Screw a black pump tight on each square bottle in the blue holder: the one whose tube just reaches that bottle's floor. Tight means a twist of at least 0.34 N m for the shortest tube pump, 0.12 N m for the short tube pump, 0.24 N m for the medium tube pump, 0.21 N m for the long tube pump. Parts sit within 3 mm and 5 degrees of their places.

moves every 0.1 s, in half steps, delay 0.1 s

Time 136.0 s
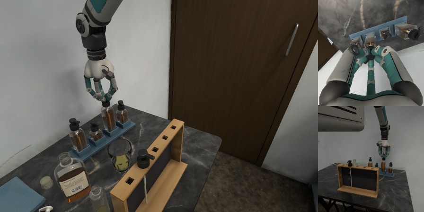C531 R449584401500600500413499550017t500484646i515495646m510512646r490514647l484495646e518466348

R502500498498608500500
R502498498500606500500i490507494m491490493r507488493l508503496
R502498498500600500500
R502500500500590500500
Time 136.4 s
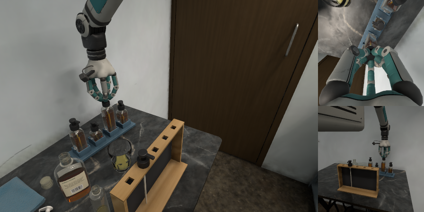C531 R449584401500600500475500597017t500484646i515496646m509513647r490514647l483495646e518467348

R502500500500574502500
R502498500500556502500
R502498498498532500500
R502498498498512500500
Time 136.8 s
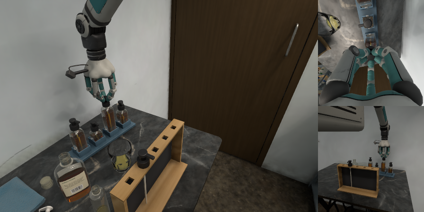C531 R449584401500600500521500598017t500484646i515496646m509513647r490514647l484495646e518467348

hold
Ri490505494m492489492r508488492
Rt500510495i486506492m490486490r511485489l511505494
R502500498500506500500t500518489i476510482m483477480r517476479l522508485
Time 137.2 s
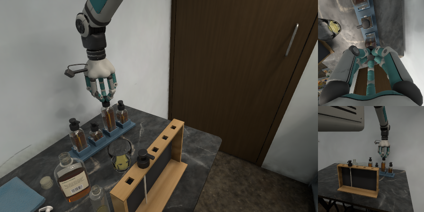C531 R449584401500600500527500596017t500484646i515496646m509513646r490514647l484495646e518467348

R502500498500516500500t500524483i468512473m479471471r522469470l531511477
R502500498500528502500m478471470
R502500498500536502500i468512473
R502500500500542500500r521469470
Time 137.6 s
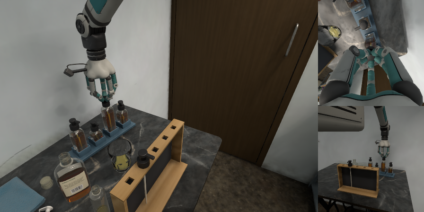C531 R449584401499600500541500591015t500486645i514496645m509512646r491514646l485495645e518467348

R502500500500544500500
R502500498500546500500
R502500498498546500500
R502500500498546502500
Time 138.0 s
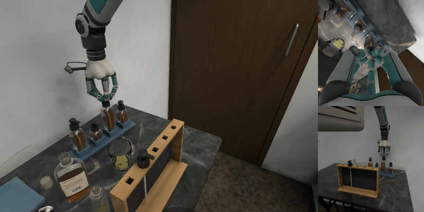C531 R449584401500600500572500570015t500486645i514496645m510512646r492514646l485497645e518468348

R502500500500546502500
R502500500500548500500i469514473m475473471r518467470l530507478
R502500500500548500500i469515473l530505478
R502500500500546500500i469516473m473475471r515466470l529503479
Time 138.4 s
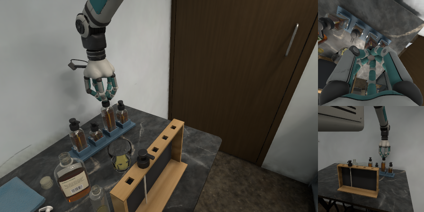C531 R449584401500600500591500541015t500486645i513493645m512510646r496516646l485499645e518468348

R502500500500546500500
R502500500500546500500t501523484i470519473m471476470r512465471l530499479
R504500500500544500500t501523484i471520473r511464471l531497479
R504500500500538500500t501523484i471521472m470477470r509463471l531496479
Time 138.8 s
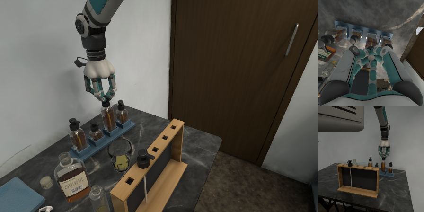C531 R449584401500600500600500510015t500486645i512492645m513509645r498516645l485500644e518468348

R504500500500530500500t501523484i472522472m470478470l531495479
R502500500500518500500t501523485i472523473r508462471l532494479
Rt501523485m469479471
Rt502523484i473524472r507461470l532492478
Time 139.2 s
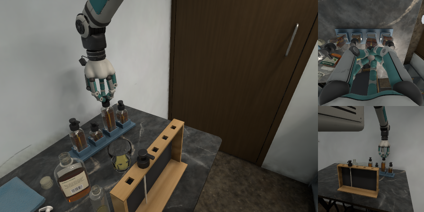C531 R449584402500600500600500497015t500486645i512492645m513509645r498516645l485500645e518468348

Rt502523484i473525472r506461470l533491478
R502498500500500500500t502521486i476525476m469482474r504462474l530490481
R502498500500480500500t502515491i483523484m472488482r499468482l523486488
R502498498500458500500t502511494i487519489m476493488r497474488l518488492
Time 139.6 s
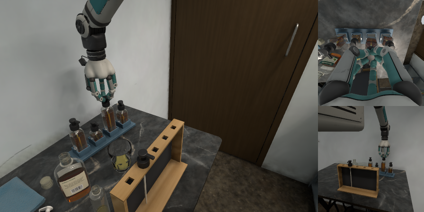C531 R449584402500600500600500504015t500485645i512493645m512509645r496516646l484498645e518468348

R502498498500444500500t502508495i490515492m481495491r497479491l514491494
R502498498500436500500t502507497i492512494m485496493r498483493l511494496
R502496496500434500500t501506497i494509495m489496495r500486494l509496496
R504496496500436500500t501505498i495507497m492496496r501489495l508498497
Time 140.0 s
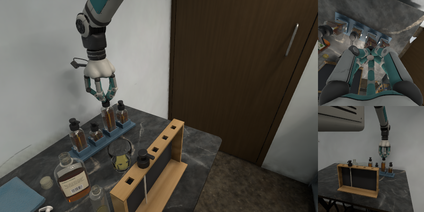C531 R449584402500600500588500547016t500484646i514497646m507513646r489513647l483493646e518467348

R504494496500446500500t501504498i496503497m496495497r503491495l507500497
R502490496500458500500t501504498i496500498m498495497r505493495l505502497
R502490498500474500500t501504498i496498498r506494496l503504498
R502492498500492500500t501503498i495496498m499494497r506495496l502506498
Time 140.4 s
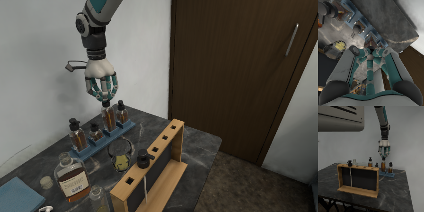C531 R449584402500600500570500572018t500484646i515500646m506515646r487512647l485490646e518466348

R502494498500514502500l501507499
R502496498500528502500t501503499i495495499m500493498r507496497l500508499
R502496498500530500500
R502498498500524500500t501502499m500493497
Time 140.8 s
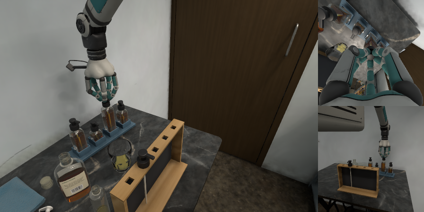C531 R449584401500600500580500560018t500484646i515496646m508515647r489514647l484493646e518466348

R502498500500514500500
R502498500
hold
Ri497501498m497496498r503494497l501504499
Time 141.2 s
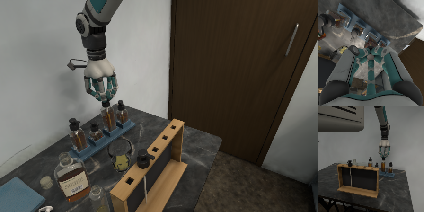C531 R449584401500600500584500554018t500483646i515494647m510513646r490514647l483494646e518467348

Ri497502498
Ri498502499m498497498r502495497l501502499
Rt500501500i499500500m499499499r501498499l500501500
Rt500499500i500499500m501500500r500501500l499500500
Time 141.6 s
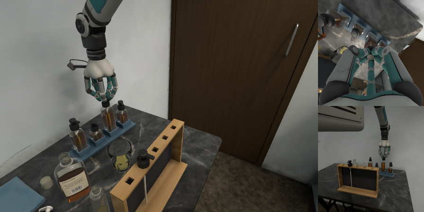C531 R449584401500600500584500555018t500483646i515494647m510513647r490515647l483494646e518467348

Ri500499500
Rt500499500i501499500m501500500r499501500l499500500
Rt500498500m501501500l499500500
Rt500497500i503499500m502503500r498502500l497499500
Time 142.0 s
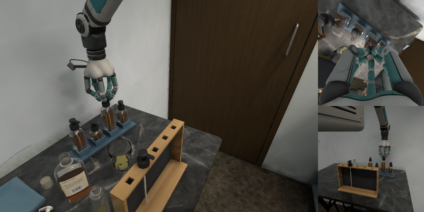C531 R449584401500600500584500555021t500482646i516493647m511514647r490516647l482494646e518467348

Rt500495500i506498500m503505500r496504500l495499500
Ri506499500
Rr498502499l498499500
hold
